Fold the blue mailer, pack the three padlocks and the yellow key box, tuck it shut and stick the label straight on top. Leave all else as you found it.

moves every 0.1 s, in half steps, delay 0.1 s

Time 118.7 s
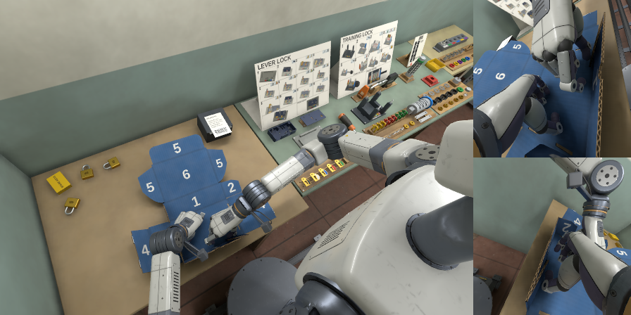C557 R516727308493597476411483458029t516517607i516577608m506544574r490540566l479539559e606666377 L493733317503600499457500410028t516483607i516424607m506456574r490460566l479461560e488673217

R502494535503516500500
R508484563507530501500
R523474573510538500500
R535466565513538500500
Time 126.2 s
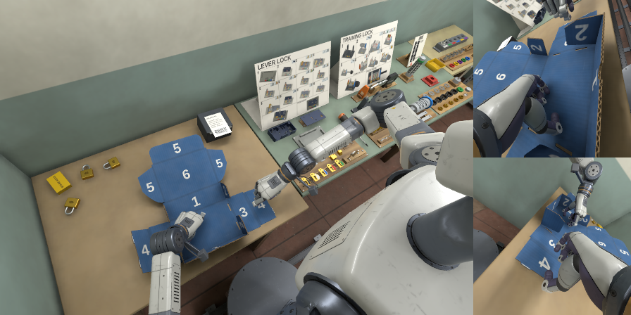C557 R557729345491599495415489449029t516517607i516577608m506544574r490540566l479539559e643641393 L493733317502600499457500410029t515483607i516423608m506456574r490460566l479461560e489673217

R499534502
Li499496503
Rt499500500
hold
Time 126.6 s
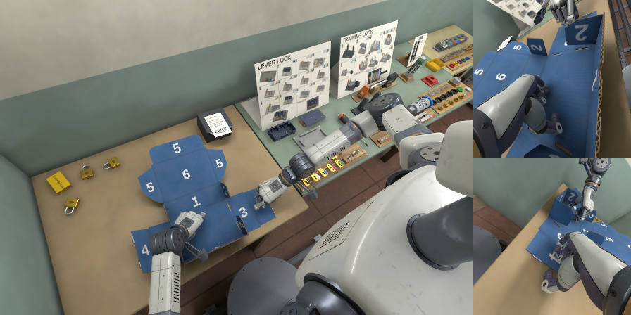C557 R558733345491600495415490449028t516517607i516577608m506544574r490540566l479539559e642643393 L493733317502600499457501410029t515483607i516423608m506456574r490460566l479461560e489673217

hold
R488506498
R481504495
R478504492
R481504495
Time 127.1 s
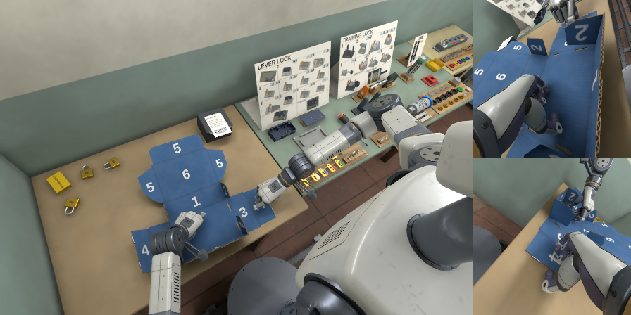C557 R556733344492600495415490449029t516517607i516577608m506544574r490540566l479539559e641644392 L493733317503600499457501410029t515483607i516423608m506456574r490460566l479461560e489673217

R487502497497500503500 Li499497503
R490500500495500506500t500501500
R493494499489500514500
R493488499485500521500t501502499
